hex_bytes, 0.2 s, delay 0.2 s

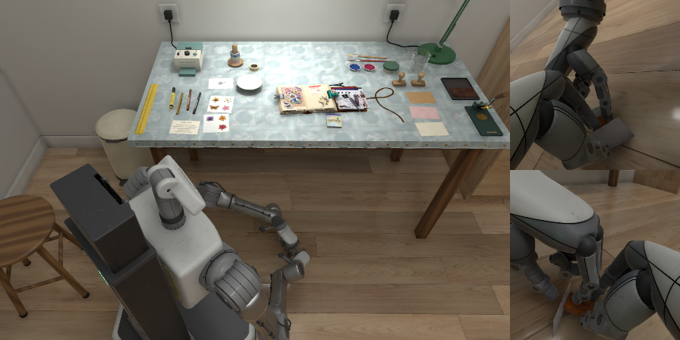R 184 1634 883, -27 87 41, 80 -3 60, 8, tips 16 32 134, 17 64 135, 7 48 67, -11 47 60. L 156 1620 909, 5 100 -5, -73 7 68, 9, tips 16 -33 134, 17 -68 135, 7 -47 80, -11 -44 71. Camera 1666, 0 75 67, 100 0 0

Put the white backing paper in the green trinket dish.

800800800800800800FFF800800800800800800800800800800800800800800800800800800FFF8077DF80080E825802800800800800800800
